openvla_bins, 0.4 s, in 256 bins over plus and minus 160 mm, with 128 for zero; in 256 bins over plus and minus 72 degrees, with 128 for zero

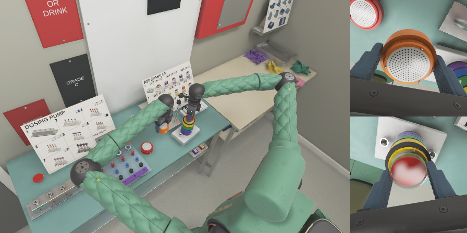R 91 1 1311, -12 65 75, 26 -71 66, 53. L -75 61 1274, -12 65 75, 64 -52 56, 75. Base. Camera 1152, 12 -65 -75

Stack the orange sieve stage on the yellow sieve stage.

127 131 132 128 128 128 154 128 128 128 128 128 128 156 128 128 128
